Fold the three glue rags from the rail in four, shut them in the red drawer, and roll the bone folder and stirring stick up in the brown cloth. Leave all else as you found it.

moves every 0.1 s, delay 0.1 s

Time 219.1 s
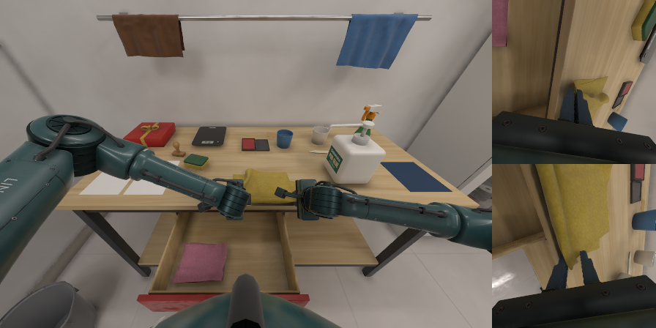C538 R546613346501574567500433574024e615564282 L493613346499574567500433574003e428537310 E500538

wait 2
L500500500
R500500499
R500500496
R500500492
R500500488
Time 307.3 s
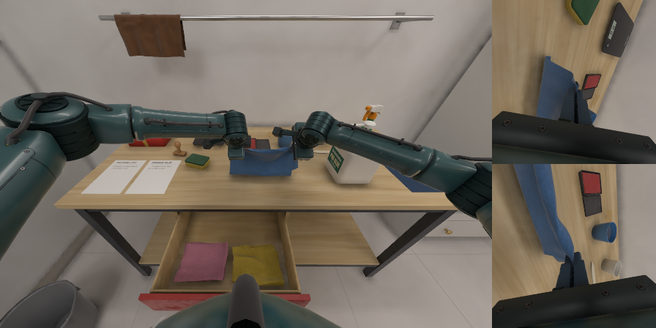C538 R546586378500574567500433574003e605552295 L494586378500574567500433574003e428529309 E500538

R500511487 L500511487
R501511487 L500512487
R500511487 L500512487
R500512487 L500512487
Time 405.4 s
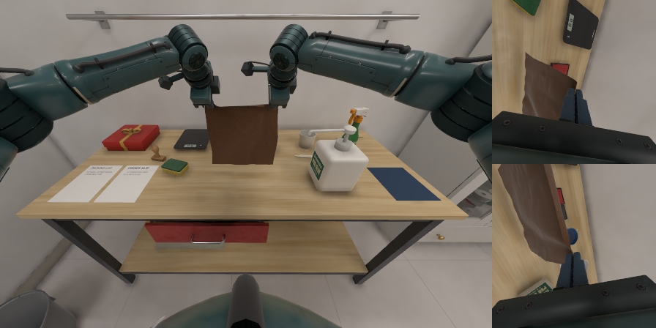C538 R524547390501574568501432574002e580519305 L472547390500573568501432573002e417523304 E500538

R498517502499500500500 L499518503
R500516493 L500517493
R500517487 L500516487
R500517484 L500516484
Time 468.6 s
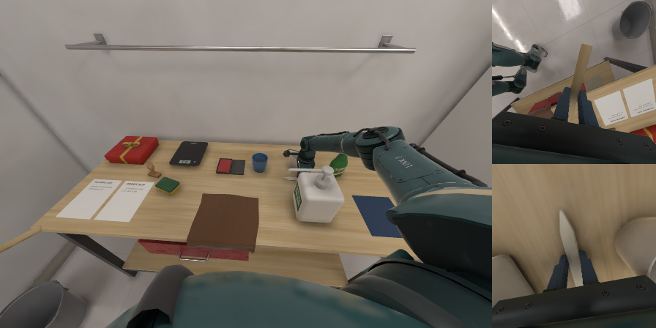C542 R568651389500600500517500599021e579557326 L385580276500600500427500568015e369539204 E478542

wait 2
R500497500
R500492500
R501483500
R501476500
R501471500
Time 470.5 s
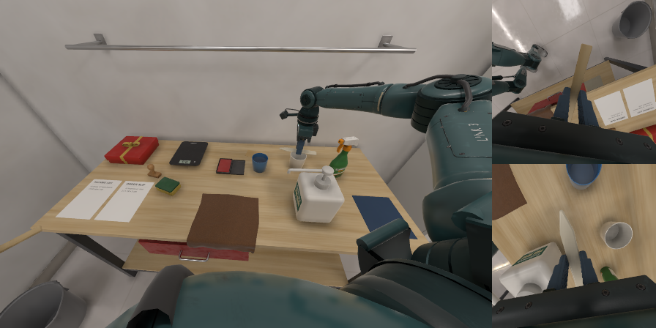C542 R553601384500600500529500596021e590528322 L385580276500600500427500568015e369539204 E478542

R453475488499511500500e481484506
R451481486500511500500e478484507
R452486485500511500500
R453493484500512501500
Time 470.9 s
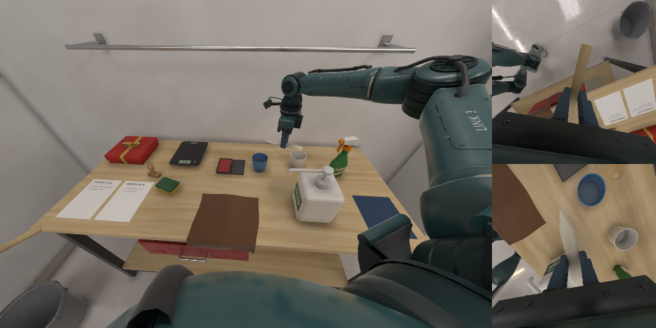C542 R534592379501600500543500590021e582523325 L385580276500600500427500568015e369539204 E478542

R455498483500513501500
R455500481500513500500e475492506
R455500479500514500500
R455500477500514500500
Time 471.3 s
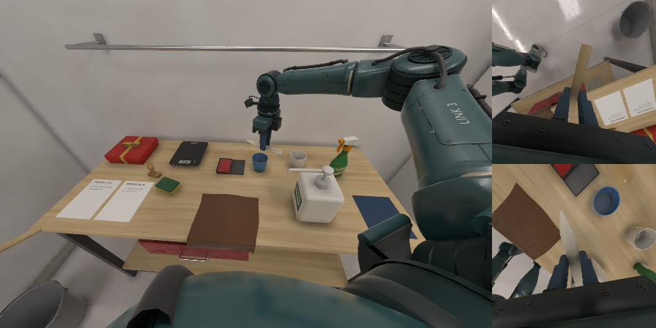C542 R515590372500600500559500581021e571520328 L385580276500600500427500568015e369539204 E478542

R455501475500514501500
R455500475500514501500e470493503
R456500475499514500500e468492501
R457500476499514500500e466494501
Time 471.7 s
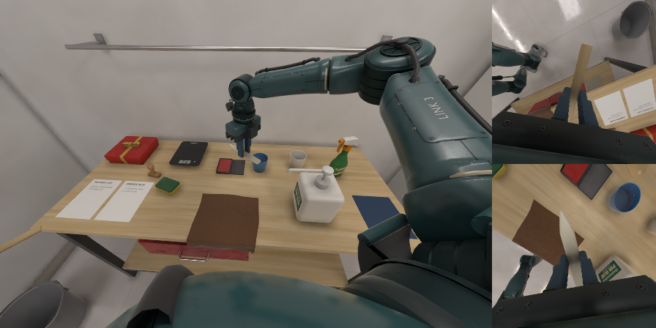C542 R496591361500600500574500567021e559517329 L385580276500600500427500568015e369539204 E478542

R457501476500513501500e467497500
R457502475500512501500e466499499
R457503474500511500500e464499497
R457504474500512500500e463499495
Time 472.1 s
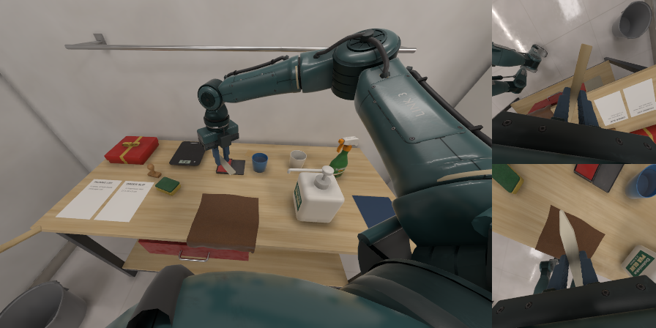C542 R478591351500600499585500552021e544516329 L385580276500600500427500568015e369539204 E478542

R459504475500511500500e464502494
R467504479500509501500e471502494
R476503484500507501500
R488501492
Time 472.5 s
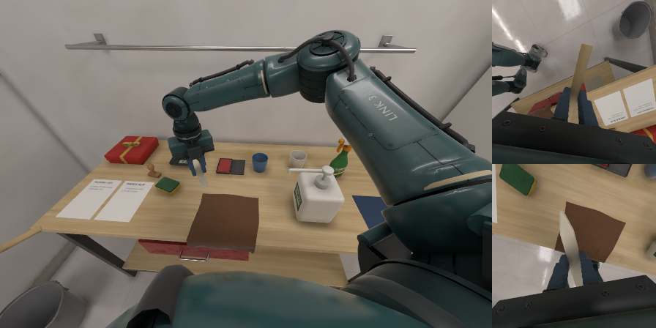C542 R462593342500600500592500539021e532517326 L385580276500600500427500568015e369539204 E478542

R496500497500501500500
hold
hold
B500501498
B498505493
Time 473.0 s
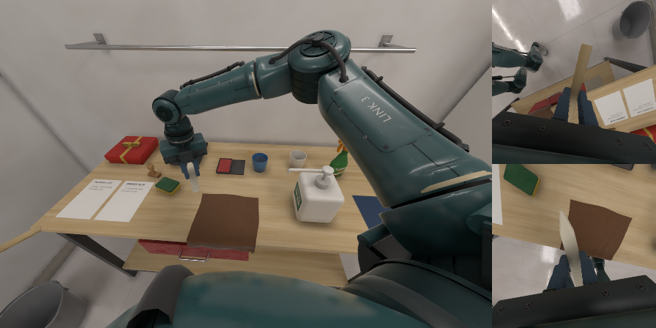C542 R460593341500600500593500537021e530517326 L385580276500600500427500568015e369539204 E478542

B497511485
B495518477
B494523469
R499500500 B492528462
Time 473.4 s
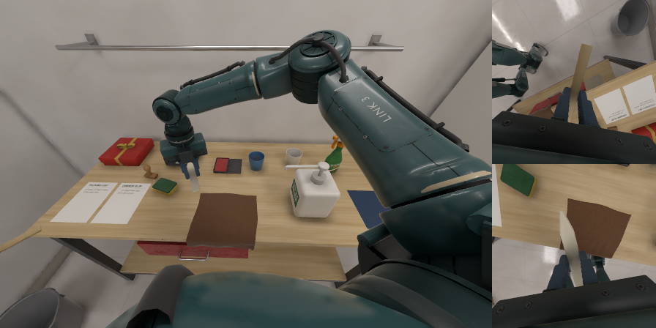C542 R460593341500600500593500537021e531517326 L385580276500600500427500568015e369539204 E478542

B491532457
B491535453
B491536451
B490537449
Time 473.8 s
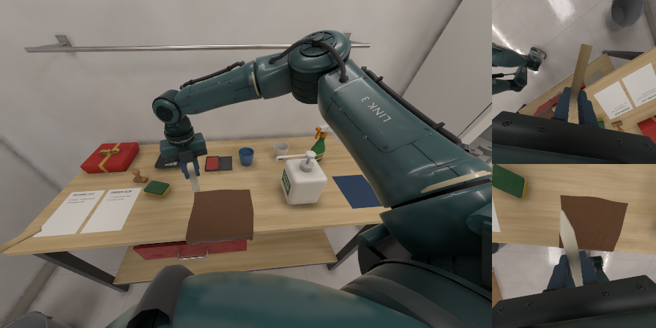C542 R460593341500600500593500537021e531517326 L385580276500600500427500568015e369539204 E478542

B490537449
B490537450
B491534454
B492531458
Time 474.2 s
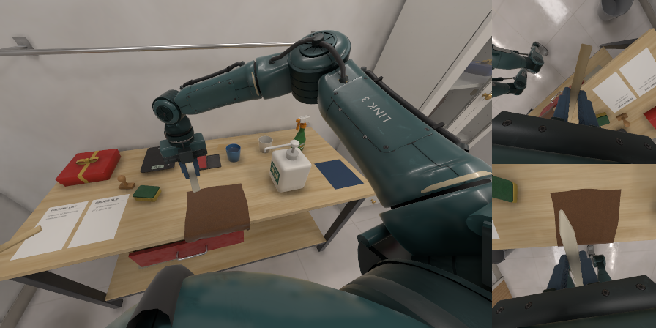C542 R460593341500600500593500537021e531517326 L385580276500600500427500568015e369539204 E478542

B493527463
B494523469
B495517476
B497511484
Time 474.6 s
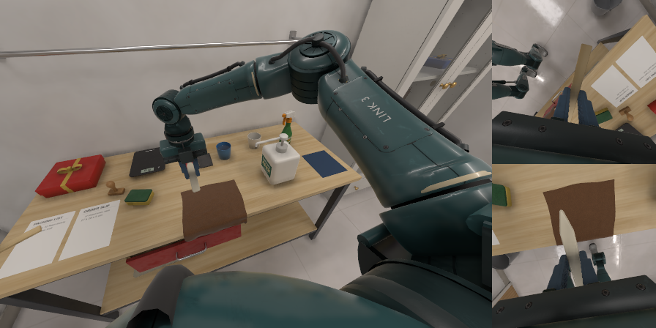C542 R460593341500600500593500537021e531517326 L385580276500600500427500568015e369539204 E478542

B498505493
hold
hold
hold
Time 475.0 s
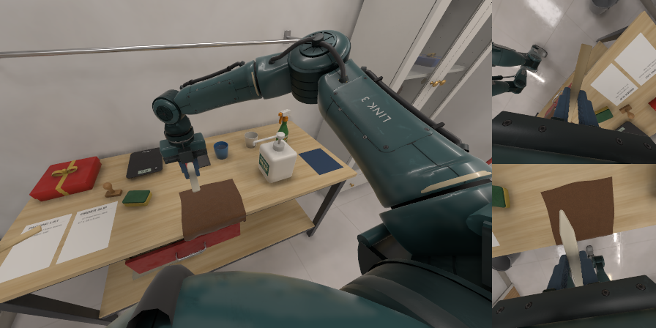C542 R460593341500600500593500537021e530517326 L385580276500600500427500568015e369539204 E478542

hold
hold
R500503500 L500503500
R500509500e500509500 L500509500e500509500
R500517500e500517500 L500517500e500518500
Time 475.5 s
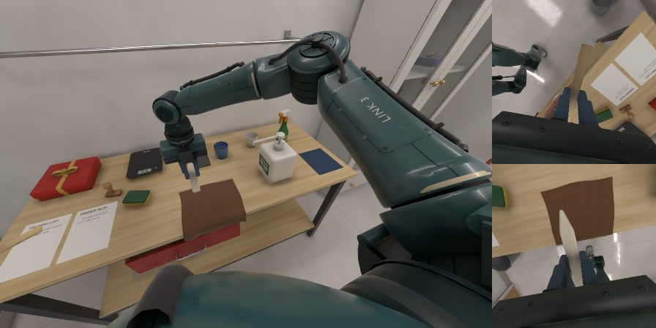C542 R460593341500600500593500537021e530517326 L385581276500600500427500568015e369539204 E478542

R500523500e500522500 L500523500e500522500
R500525500e500523501 L500526500e500522499
R500523500e500522500 L500522500e500520499
R500521500e500521500 L500521500e500521500
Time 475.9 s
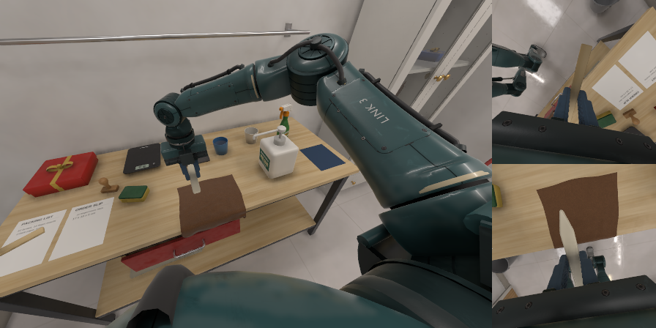C542 R460595341500600500593500537021e530518326 L385582276500600499427501568015e369539204 E478542

R500521500e500521500 L500520500e500521500
R500520500e500521500 L500521500e500521500
R500521500e500521500 L500521500e500521500
R500521500e500521500 L500521500e500521500
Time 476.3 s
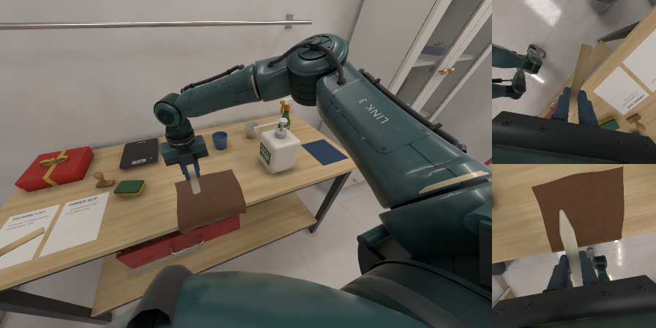C542 R460594341500600500593500537021e530518326 L385582276500600500427500568015e369539204 E478542

R500520500e500520500 L500520500e500520500
R500519500e500520500 L500519500e500520500
R500517500e500519499 L500517500e500520500
R500512500e501515499 L500512500e500518501
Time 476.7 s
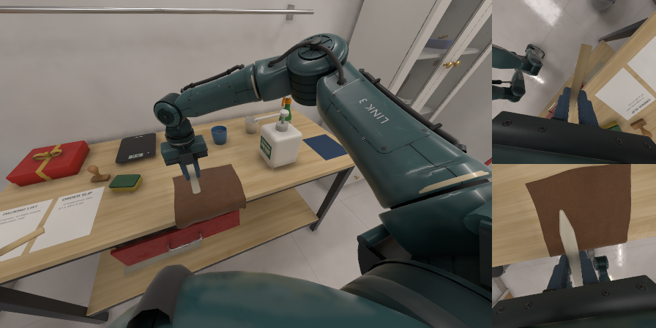C542 R460594341500600500593500537021e530518326 L385581276500600500427500568015e369539204 E478542

R500505500 L500506500
hold
hold
hold
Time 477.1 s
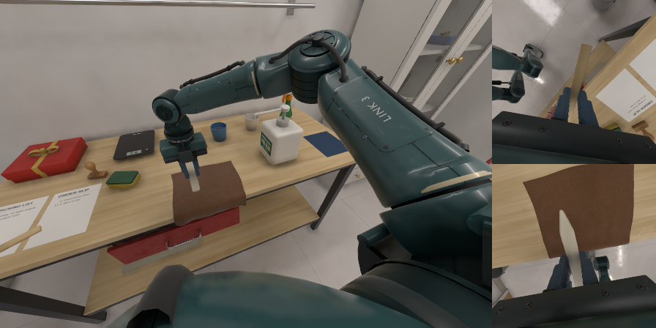C542 R460593341500600500593500537021e530517326 L385580276500600500427500568015e369539204 E478542

hold
L500500500 E503500
E521500
E548500
E574500
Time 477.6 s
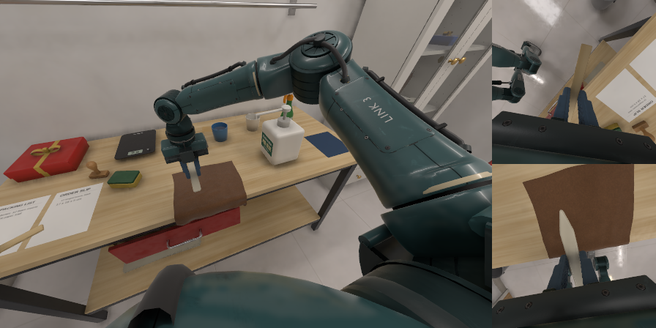C542 R465593342500600500594500533021e534517325 L387580281500600500429500571015e368539209 E480542

E582500
E567500
hold
hold
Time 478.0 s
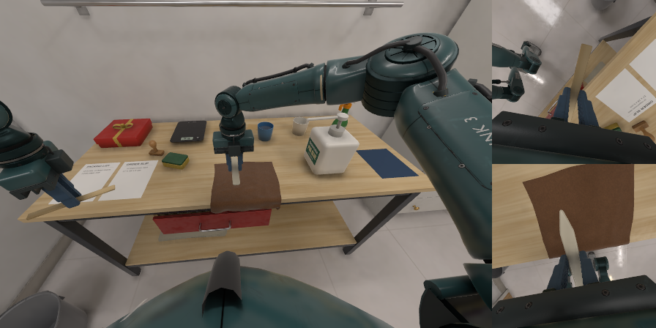C542 R501593348500600500600500503021e561517310 L407580313500600500454500589015e368539251 E498542

hold
hold
hold
hold
hold
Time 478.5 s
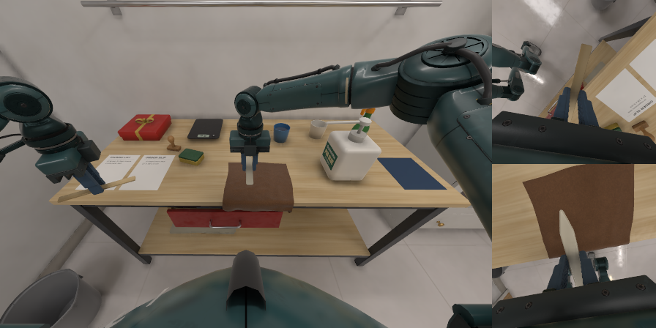C542 R505593348500600500600500500021e564517308 L411580316500600500457500590015e369539256 E500542

R500503500 L503501502500504500500
R500505499 L507502505500508500500
R500509499 L511503509500512500500
R501511499 L514503512500515500500
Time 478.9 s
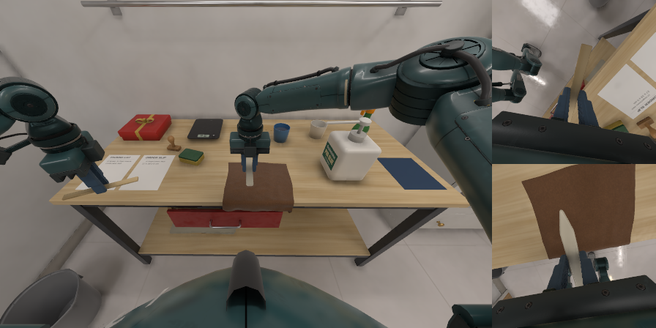C542 R505595348500600500600500500021e564518308 L413581318500600499467500594015e370539259 E500542

R501512498 L516503513500517500500
R500512499 L516503513500517500500
R500511499 L515504512501517500500
R500511499500501500500 L514505512501517499500
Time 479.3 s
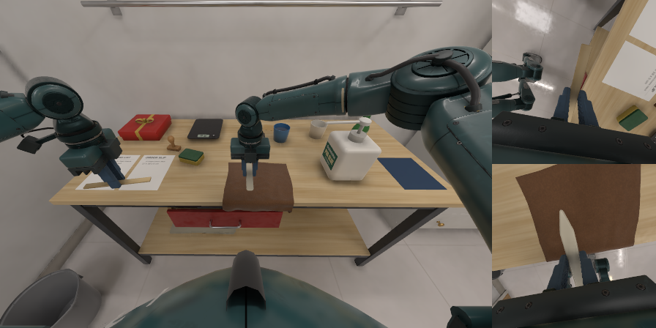C542 R505600347500600500600500500021e564521309 L420582323500600500491500600015e373540266 E500542

R500511498 L514504511500518499500
R500510499 L514504511500518500500
R501510499 L514504511500517500500
R501509499e500503500 L514505511500517500500e508498515
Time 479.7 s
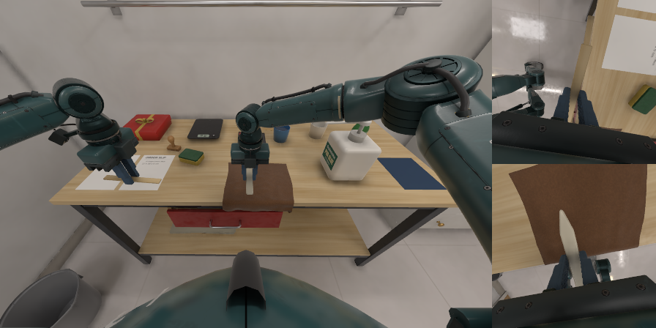C542 R505604347500600500600500499021e564523310 L426584328500600500516500599015e376540273 E500542

R500509499e499502500 L514505511500517500500
R499508500 L513504511501517500500
R500509500 L512505510501517500500
R501509500 L512505510500518500500
